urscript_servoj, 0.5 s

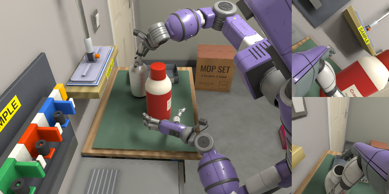R joints -1 108 31 107 -121 88 -43, 511 -504 1056, 48 -7 -88, -15 -99 0, 96, tips 15 -11 123, 21 103 125, 3 105 125, -12 105 122. L joints 58 7 -74 105 -39 -37 155, 419 -256 945, 12 -99 0, -99 -12 0, 96, tips 15 36 106, 21 -130 107, 4 -131 108, -13 -131 105. Torso joints 391. Base. Camera 494 434 1575, -1 -78 -63, -100 5 -5
servoj([-0.0102, 1.8815, 0.5444, 1.8716, -2.1069, 1.5359, -0.7551]) # right
rq_move(0) # right
set_thumb([0.015, -0.011, 0.123]) # right
set_index([0.021, 0.103, 0.125]) # right
set_middle([0.003, 0.105, 0.125]) # right
set_ring([-0.012, 0.105, 0.122]) # right
servoj([1.0135, 0.1252, -1.2966, 1.8361, -0.6853, -0.6425, 2.7074]) # left
rq_move(0) # left
set_thumb([0.015, 0.036, 0.106]) # left
set_index([0.021, -0.130, 0.107]) # left
set_middle([0.004, -0.131, 0.108]) # left
set_ring([-0.013, -0.131, 0.105]) # left
set_torso([0.391])
set_base([0.000, 0.000, 0.0000])

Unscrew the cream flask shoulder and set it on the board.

servoj([0.0435, 1.8670, 0.5484, 1.8916, -2.0906, 1.5874, -0.7826]) # right
set_index([0.022, 0.106, 0.124]) # right
set_middle([0.004, 0.106, 0.125]) # right
set_ring([-0.012, 0.107, 0.121]) # right
set_thumb([0.014, 0.037, 0.106]) # left
set_base([0.000, 0.000, -0.0001])
